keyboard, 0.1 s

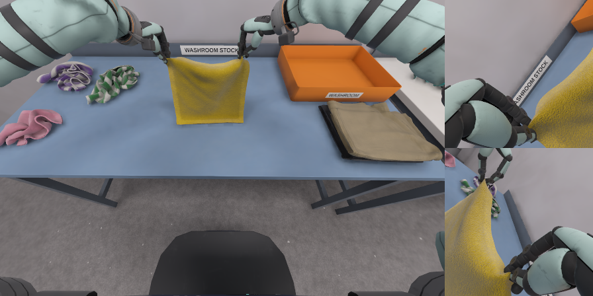R 63 229 462, -22 96 16, -77 -27 58, 0, tips 12 44 101, 19 47 107, 4 33 100. L -168 231 454, 7 96 26, -26 27 -93, 0, tips 14 -33 105, 18 -46 106, 4 -44 106. Base. Head 0 46. Camera 1274, 0 85 52, 100 0 0

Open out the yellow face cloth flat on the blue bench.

R> r8 w5 e1 L> a1 r7 w6 i1
